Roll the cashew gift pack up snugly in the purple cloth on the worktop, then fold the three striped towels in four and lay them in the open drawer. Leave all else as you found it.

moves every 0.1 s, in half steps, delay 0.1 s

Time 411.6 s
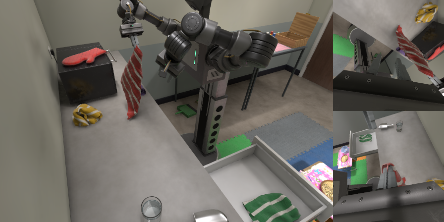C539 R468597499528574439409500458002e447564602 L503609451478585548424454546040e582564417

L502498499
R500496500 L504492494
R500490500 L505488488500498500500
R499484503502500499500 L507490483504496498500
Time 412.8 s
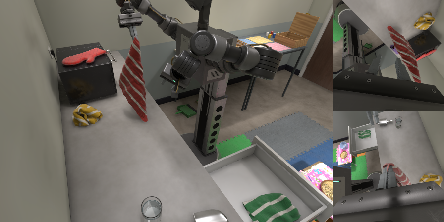C539 R467586502525580446409500458002e454554600 L507613439473573562412454515040e588574412

R495476512508500503500 L499538485526480489500
R495478509508500503500 L495548498527482487500
R495480509508500503500 L487554511527482487500
R495484509506500504500 L485560519527484487500e510550488
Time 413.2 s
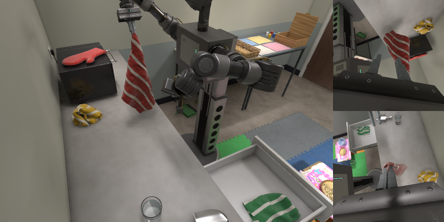C539 R466581504523584450409500458002e460548598 L506622437469563571408461495040e591584409

R497484508505500502500e528474497 L483562520527484487500
R497486508505500502500e530472498 L482562522527486487500
R498486510506500504500e531474496 L480564523527486487500
R497486508506500504500e528478493 L480564523527486487500
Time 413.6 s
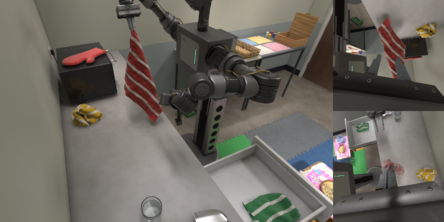C539 R465578505522586454409500458002e466542597 L503634441467552579406473479040e592594407

R495486507505500502500e526480489 L482564522529484486500
R495486507505500502500 L482564522529484486500
R497486508505500502500 L479562521527486487500
R499486507505500502500 L482554518523488488500
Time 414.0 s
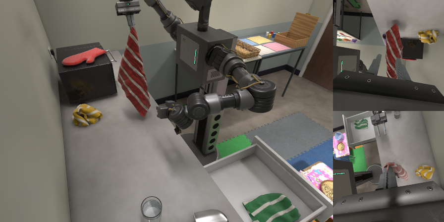C539 R464575507520588457409500458002e471538595 L499647445464540584407488466040e591603405

R499488507505500502500 L486546516520490490500
R498492505 L488534512514492493500
R499496503503500501500 L493524508509494496500
R499498503 L496512504505496497500
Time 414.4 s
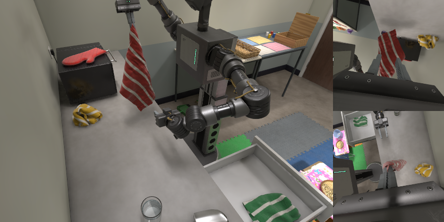C539 R464573508519590460409500458002e476536593 L496656448461532586409499459040e589609405

hold
hold
L501498502
hold
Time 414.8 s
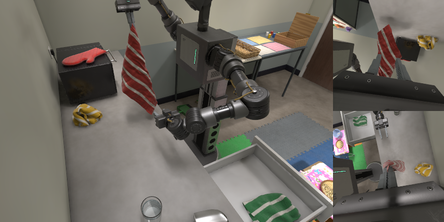C539 R464573508519590460409500458002e477535592 L496657448460531587409500458040e589610405

hold
L500500500
hold
hold
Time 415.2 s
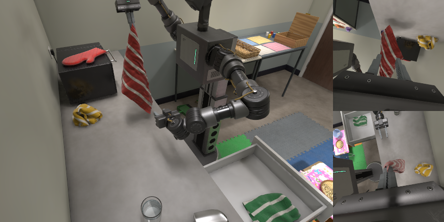C539 R464573508519590460409500458002e477535592 L496657448460531586409500458040e589610405

hold
hold
hold
hold
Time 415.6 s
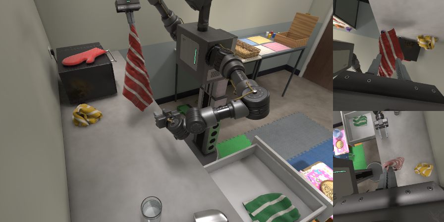C539 R464573508519590460409501458002e477535592 L496657448460531586409500458040e589610405

hold
hold
hold
hold
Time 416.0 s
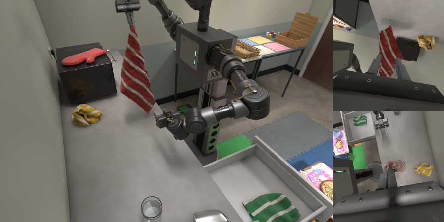C539 R464573508519590460409501458002e477535592 L496657448460531586409500458040e589610405

hold
hold
hold
hold
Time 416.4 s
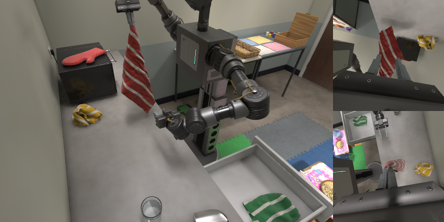C539 R464573508519590460409501458002e477535592 L496657448460531586409500458040e589610405

hold
hold
hold
hold
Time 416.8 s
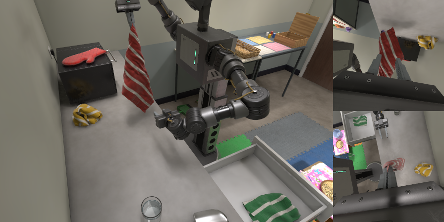C539 R464573508519590460409501458002e477535592 L496657448460531586409500458040e589610405

hold
hold
hold
hold
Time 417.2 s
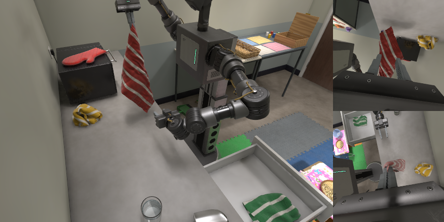C539 R464573508519590460409501458002e477535592 L496657448460531586409500458040e589610405

hold
hold
hold
hold
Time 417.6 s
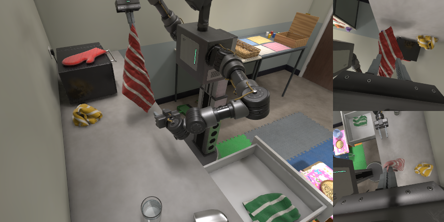C539 R464573508519590460409501458002e477535592 L496657448460531586409500458040e589610405

hold
hold
hold
hold
